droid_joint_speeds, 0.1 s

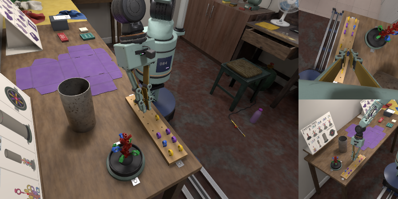R joints 44 31 120 47 23 -95, 609 -432 97, 36 5 -93, 13 -99 0, 10. Torso joints 33. Base. Camera 1030 -699 579, -61 42 -67, 49 87 8

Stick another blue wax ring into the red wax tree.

[-0.09, 0.07, -0.38, -1.00, 0.41, 0.50, 1.00, 0.000, 0.000, 0.000, 0.00]
